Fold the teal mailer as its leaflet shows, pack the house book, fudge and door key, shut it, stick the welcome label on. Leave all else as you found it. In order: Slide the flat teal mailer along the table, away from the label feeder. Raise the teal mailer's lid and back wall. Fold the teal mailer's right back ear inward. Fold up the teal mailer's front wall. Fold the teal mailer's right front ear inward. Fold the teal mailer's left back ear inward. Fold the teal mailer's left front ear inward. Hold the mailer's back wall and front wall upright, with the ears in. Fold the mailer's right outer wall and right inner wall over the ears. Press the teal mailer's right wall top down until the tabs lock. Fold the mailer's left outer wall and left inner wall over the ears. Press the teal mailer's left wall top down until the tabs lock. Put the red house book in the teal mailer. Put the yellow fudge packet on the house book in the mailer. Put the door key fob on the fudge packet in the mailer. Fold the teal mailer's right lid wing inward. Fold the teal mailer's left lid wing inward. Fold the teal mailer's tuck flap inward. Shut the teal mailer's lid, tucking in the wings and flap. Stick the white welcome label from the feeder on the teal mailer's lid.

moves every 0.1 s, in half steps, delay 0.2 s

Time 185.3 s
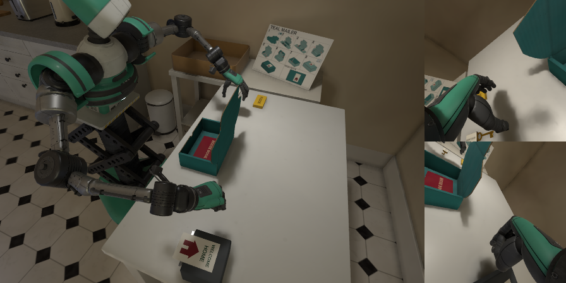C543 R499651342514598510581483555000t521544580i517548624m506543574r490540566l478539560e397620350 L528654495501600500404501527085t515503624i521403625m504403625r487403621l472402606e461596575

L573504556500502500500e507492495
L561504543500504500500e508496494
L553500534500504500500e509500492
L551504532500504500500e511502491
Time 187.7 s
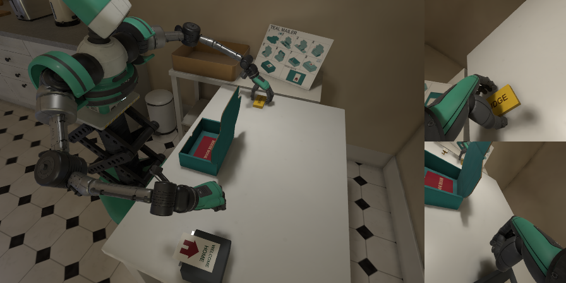C543 R499651342514598510581483555000t521544580i517548624m506543574r490540566l478539560e397621350 L567677521500600500408500538072t515494625i521409626m504406625r488407621l473405607e472603563

hold
hold
hold
Lt500493501i500504500m500505501r500505500l500511502
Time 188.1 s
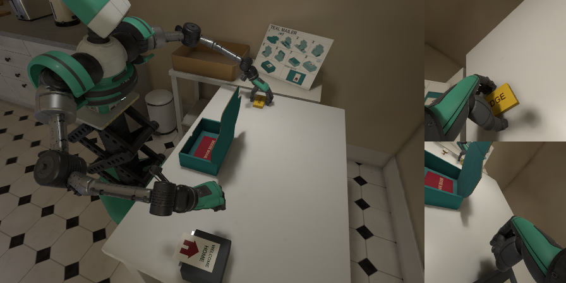C543 R499651342514598510581483555000t521544580i517548624m506543574r490540566l478539560e397620350 L567679521501600500408501538077t515499624i521407625m504407625r488407621l473405607e472603562

hold
L499504502t500494500i500504500m500505500r500505500l500509501
L499504502i500504500m500505500r500505500l500506500
L499502502t500497500i500505500m500505500r500505500l500506500
Lt500495500m500505500r500505500l500506500
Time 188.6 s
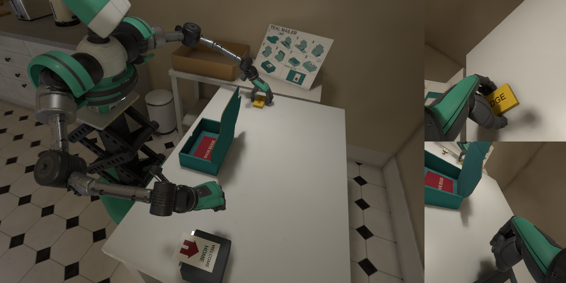C543 R499651342514598510581483555000t521544580i517548624m506543574r490540566l478539560e397620350 L567679521501600500408501538069t515494625i521411625m504410625r488412621l473416609e472603562

Li500505500m500505500r500505500l500506500
Lt500496500i500505500m500505500r500505500l500506500
Lt500496500m500505500r500505500l500506500
Lt500496500i500505500m500505500r500505500l500505500
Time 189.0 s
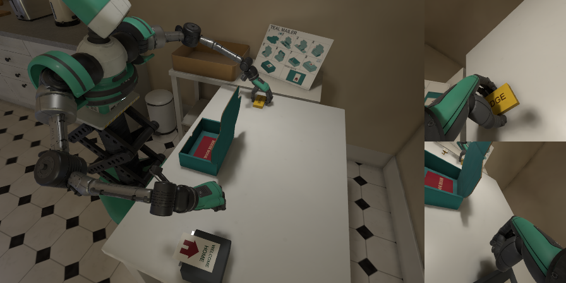C543 R499651342514598510581483555000t521544580i517548624m506543574r490540566l478539560e397620350 L567679521500600500408500538060t515490624i521415625m504415625r488418621l473424609e472603562

L499504502t500501500i500505500m500505500r500499500l500505500
Lm500505500r500499500l500499500
Li500505500m500501500
L497502500t500499500m500499500l500498500
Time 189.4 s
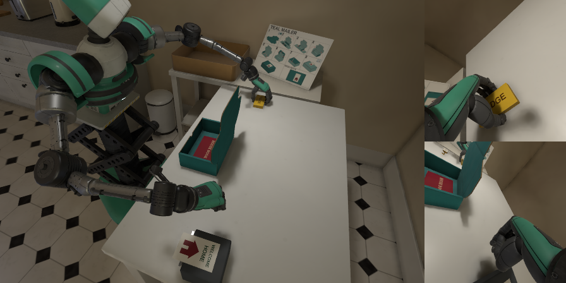C543 R499651342514598510581483555000t521544580i517548624m506543574r490540566l478539560e397620350 L567679521500600500408500538054t515488624i521419625m504421625r488422622l472430609e472603562

Li500505500
Li500505500
L499504502t500495500i500502500m500501500l500496500
Lt500491500i500504500m500502500r500501500
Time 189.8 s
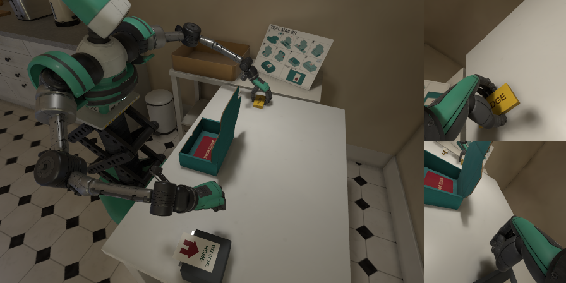C543 R499651342514598510581483555000t521544580i517548624m506543574r490540566l478539560e397620350 L567679521501600500408500538054t515490624i521421626m504421625r488421622l473429609e472603562

L499502502
Lt500492499m500503499l500500501
Li500505499m500504499r500501500l500501500
Ll500500499
Ll500499500
L499502502m500503500r500501500l500501500
hold
Ll500501500
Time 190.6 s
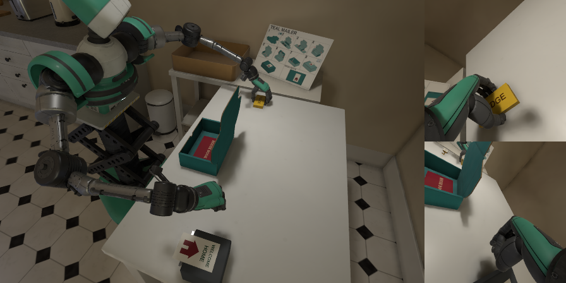C543 R499651342514598510581483555000t521544580i517548624m506543574r490540566l478539560e397620350 L567679521500600500408500538051t515487624i521421625m504422625r488422622l473425609e472603562

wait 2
L499490502
L500478503
L500454503
L497436500
L490426497
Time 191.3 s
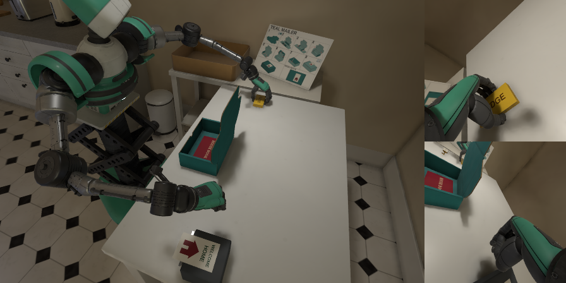C543 R499651342514598510581483555000t521544580i517548624m506543574r490540566l478539560e397620350 L567677521500600501408500538051t515487624i521421625m504422625r488422622l472426609e472602563

L481432492
L466448485
L451462477500498500500
L442472475
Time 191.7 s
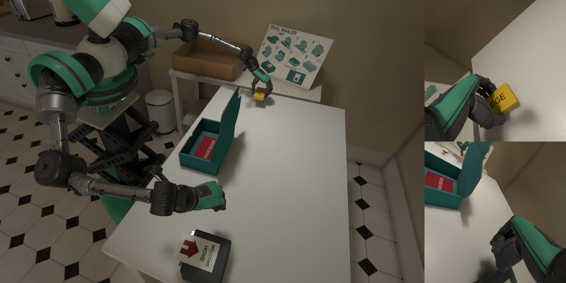C543 R499651342514598510581483555000t521544580i517548624m506543574r490540566l478539560e397620350 L565664520500600500408500538051t515487624i521421625m504422626r488422622l472426609e469599567

L441474474
L445478469
L446484465
L447490463502498501500
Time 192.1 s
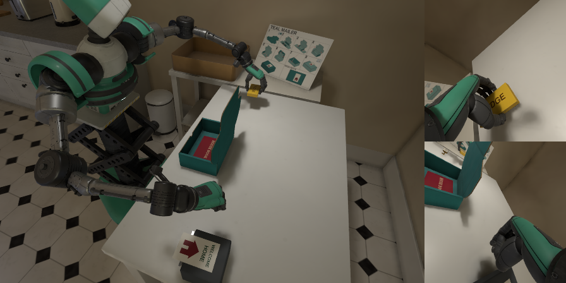C543 R499651342514598510581483555000t521544580i517548624m506543574r490540566l478539560e397620350 L555658516500600500407500537051t515487624i521421625m504422626r488422622l472426609e463596572

L447490461
L435492443
L427494428
L434496432e508496494
